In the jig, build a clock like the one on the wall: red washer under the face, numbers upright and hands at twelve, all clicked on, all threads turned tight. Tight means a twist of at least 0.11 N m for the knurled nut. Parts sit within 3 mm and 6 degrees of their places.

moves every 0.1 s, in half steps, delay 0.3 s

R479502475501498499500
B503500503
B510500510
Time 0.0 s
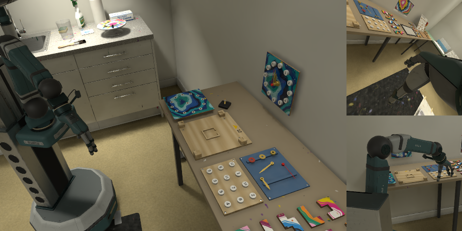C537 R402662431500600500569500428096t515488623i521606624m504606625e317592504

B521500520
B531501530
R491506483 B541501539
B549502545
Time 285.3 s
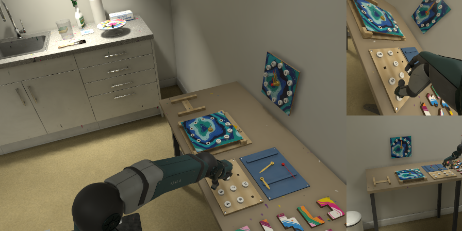C537 R528697401500600500570500572019t517523606i517570608m507544574e448608319

hold
hold
hold
hold
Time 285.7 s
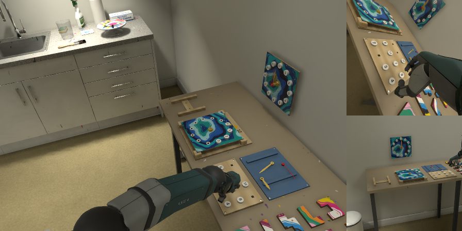C537 R532697391500600500570500572019t517523606i517570608m507544574e451608309

hold
R488502510
R490500510
R490500510
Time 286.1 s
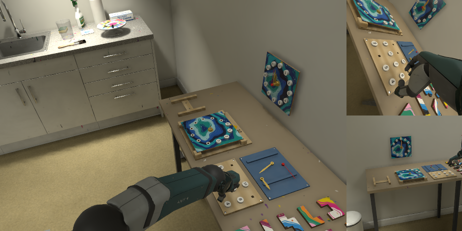C537 R531697391500600500570500572019t517523606i517570608m507544574e451608309

hold
hold
hold
hold
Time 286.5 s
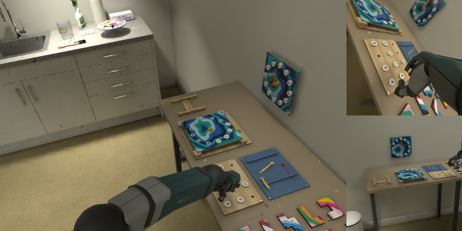C537 R532697391500600500570500572019t517523606i517570608m507544574e452608309

hold
R488522510t500501500i500499500
R489546509
R489564509499502499500
R489570506
R488562508500502500500
R488544508
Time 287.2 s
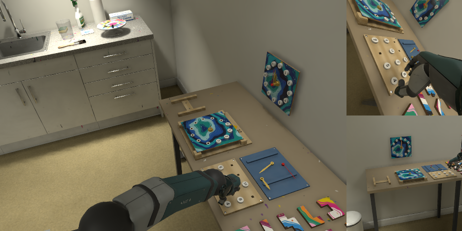C537 R532704391500600500570500571018t517524606i517570608m507544574e453609311

R486524509
hold
hold
hold
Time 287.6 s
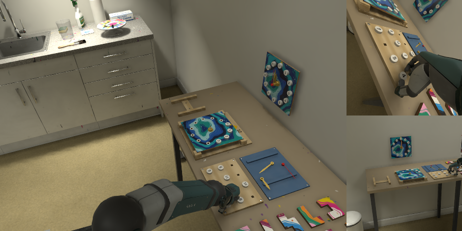C537 R532715391500600500571500571018t517524606i517570608m507544574e458611315

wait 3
Rt501504500i501495500
hold
Rt501504500i501495500
Rt500503500i500495500
Ri500495500
Rt500498500i500499500
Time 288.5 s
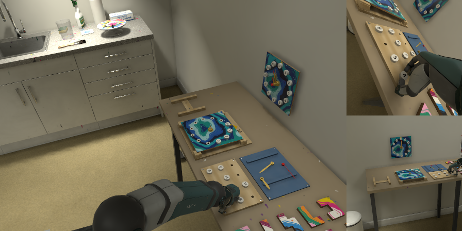C537 R532715391500600500571500571014t517526606i518566608m507544574e458611316

Rt500500499i500499499m500500498
Rm500500497
Rt500503499i500497499
Rm500500497
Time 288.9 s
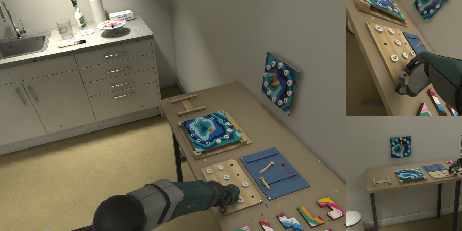C537 R532715391500600500571500571011t517527607i518563608m507544574e458611316

Rm500500497
hold
hold
R488492510m500500499
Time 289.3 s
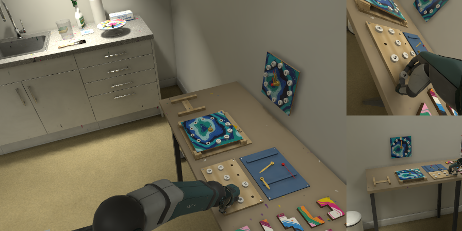C537 R532715391500600500571500571010t517528606i518563608m507544571e458611316

R488482510
R486466509
R488454510
R493440516
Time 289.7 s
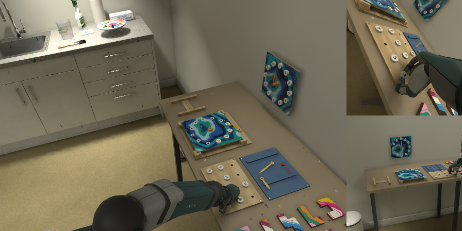C537 R532715391500600500571500571010t517528606i518563608m507544569e458611316

R504434525
R520448543
R532472557
R530490556
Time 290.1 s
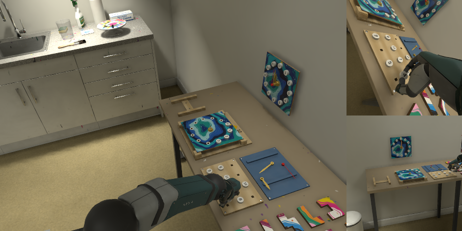C537 R533705391500600500571500571010t517528606i518563608m507544568e455609312

R518496542
R504498525
R493502516
hold
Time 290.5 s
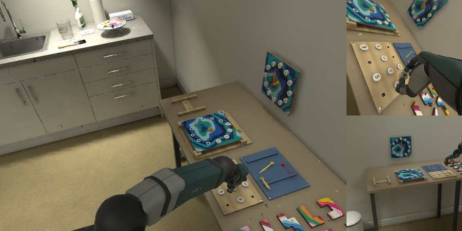C537 R541697400499600500570501571010t517528606i518563608m507544568e460611317

R486500509
hold
hold
B503500500
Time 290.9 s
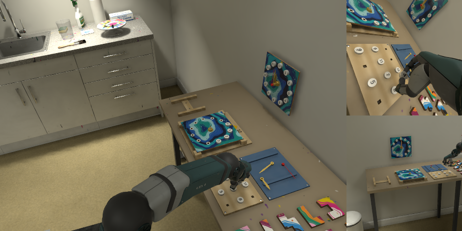C537 R543697402500600500570500571010t517528606i518563608m507544568e462613319

B511500500
B523500500
B535500500
B546500500
B554500500
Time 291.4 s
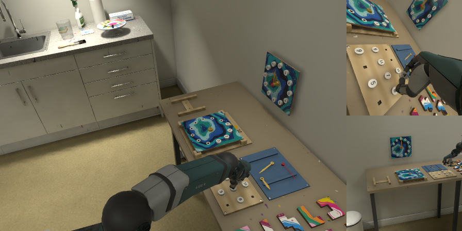C537 R543697403500600500571500571010t517528606i518563608m507544568e461612321

B560500500
B564500500
B565500500
B564500500
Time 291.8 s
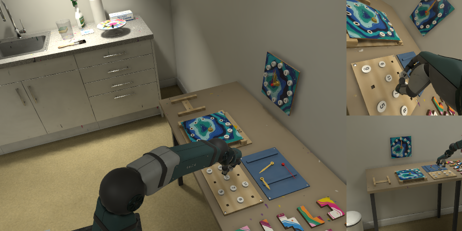C537 R537697421500600500571500571010t517528606i518563608m507544568e455612338

B560500500
B554500500
B545500500
B536500500
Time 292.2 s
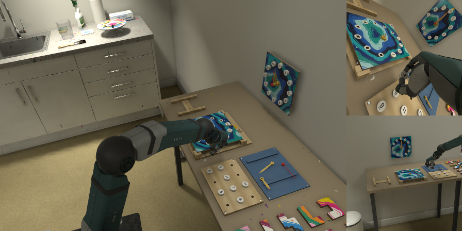C537 R529697448500600500571500571010t517528606i518563608m507544568e447612365

B524500500
B512500500
hold
hold
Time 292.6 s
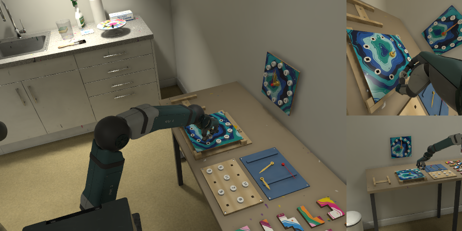C537 R523697467500600500571500571010t517528606i518563608m507544568e441612384

hold
hold
R486524506
R487546502499502499500
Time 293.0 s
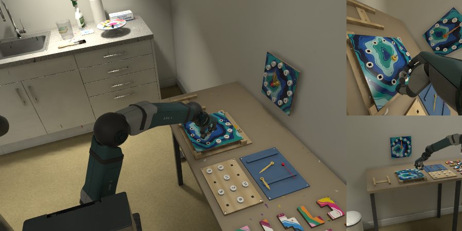C537 R522697470500600500571500571010t517528606i518563608m507544568e440612387

R487552502
R487542505
R486526506
Ri501496498
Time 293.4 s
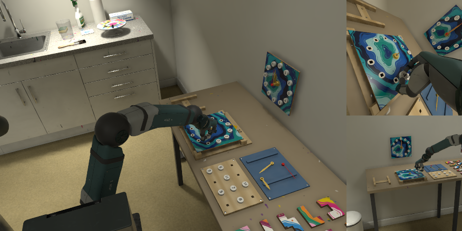C537 R522702469500600500571500571010t517528606i518563608m507544568e441613388

hold
R488500510
hold
hold
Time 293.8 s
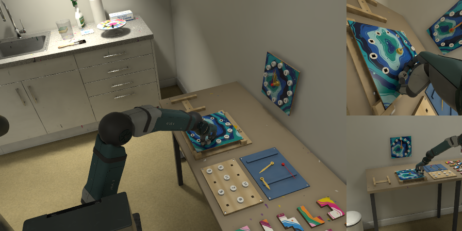C537 R522708468500600500571500571010t517528606i518563608m507544568e443614389

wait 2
R486504509
R488508510
R488510510
R488508510
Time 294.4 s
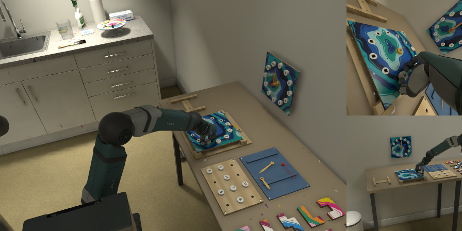C537 R522708469500600500571500571010t517528606i518563608m507544568e443614389

R486506509
hold
hold
Ri500497499
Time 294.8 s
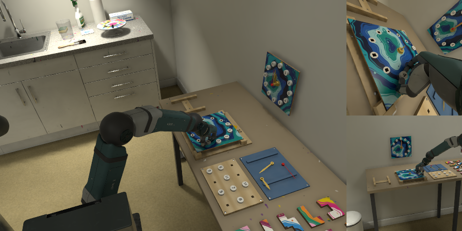C537 R522710469500600500571500571010t517528606i518563608m507544568e443614390

Rt500501500i500499500
Rt500499500i500501500
Rt500496501i500503500
Rt500495502i500504500
Rt500496501
Rt500499499i500504500m500500502
hold
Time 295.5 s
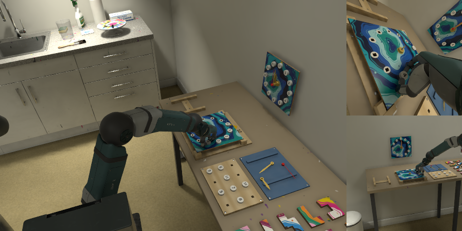C537 R522710469500600500571500571013t517526607i518565608m507544568e443614390

R489498509m500500503
R489492509i499500500m500500503
R488488510
R486486509m500500502
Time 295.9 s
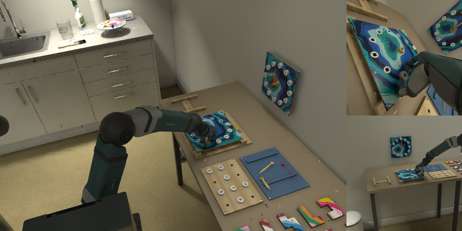C537 R522710469500600500571500571017t517524607i518569608m507544570e443614390

R486486509m500500502
R486490509
R488496510
hold
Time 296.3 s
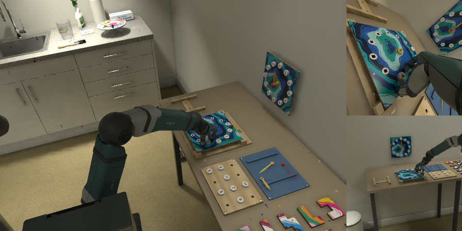C537 R522707469500600500571500571017t517524606i517569608m507544573e443614389

hold
Rt500505500i501495500
R488502508
Ri501495500
Ri500495500
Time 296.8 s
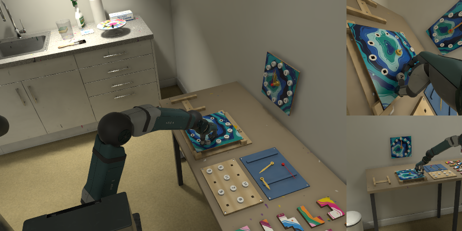C537 R522706469500600500571500571017t517524606i517569608m507544574e442614389

Rt500502500i500495500
Rt500502500i500495500
Rt500503500i501495500
Rt500503500i501495500
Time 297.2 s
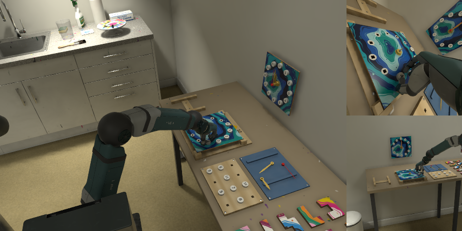C537 R522706468500600500571500571009t518529606i518562608m507544574e442614389

Rt500504500i501495500
Rt500504500i500495500
R488506510t500504500i500495500
R488510510t500503500
